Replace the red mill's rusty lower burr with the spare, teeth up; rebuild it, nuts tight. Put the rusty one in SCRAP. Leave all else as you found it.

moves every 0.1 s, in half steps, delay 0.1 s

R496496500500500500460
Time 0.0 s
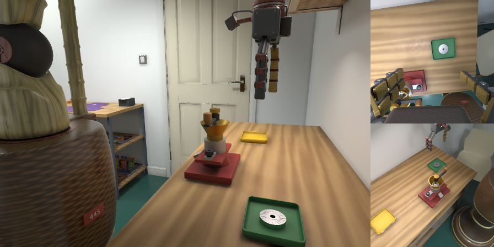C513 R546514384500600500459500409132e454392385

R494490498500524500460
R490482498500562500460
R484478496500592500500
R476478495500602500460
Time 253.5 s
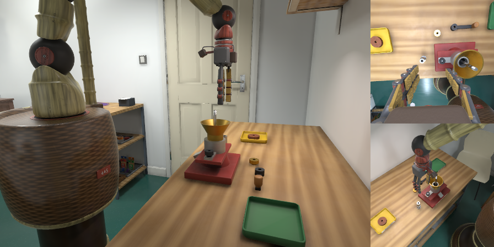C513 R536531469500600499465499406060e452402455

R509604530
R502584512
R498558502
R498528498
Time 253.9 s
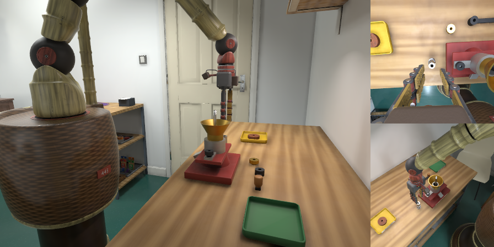C513 R538550476500600500465500406040e461411459

R496510498
hold
hold
R498498498
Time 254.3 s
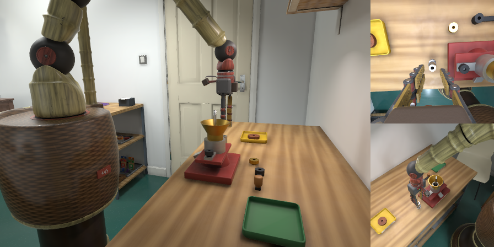C513 R538553476501600500465500406040e462412459

hold
hold
hold
R498508500
R498522500
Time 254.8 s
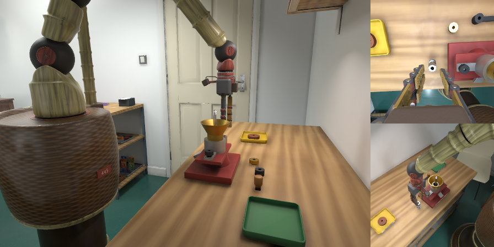C513 R538553476501600500465500406040e462412459

R496538500
R498540498500498500500
R498536498
R498526498500500500473
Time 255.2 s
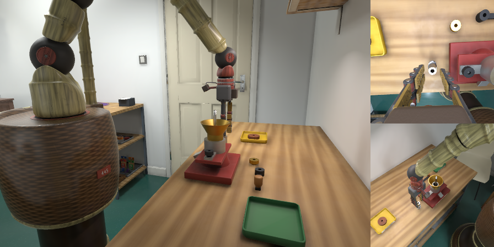C513 R538561476500600500466500406040e466417460

R498512500
R496504500
hold
R496498498
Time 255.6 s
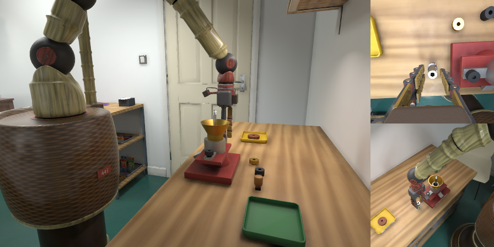C513 R538564476500600500466500406039e467419460

hold
hold
hold
hold
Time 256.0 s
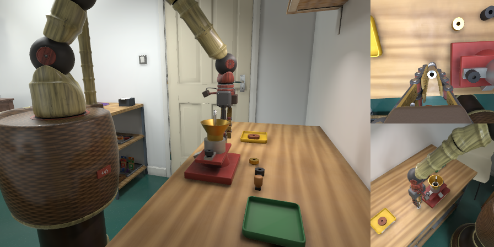C513 R538564476500600500466500406020e467419460

hold
R498478500
R496456498500500498490
R496420494
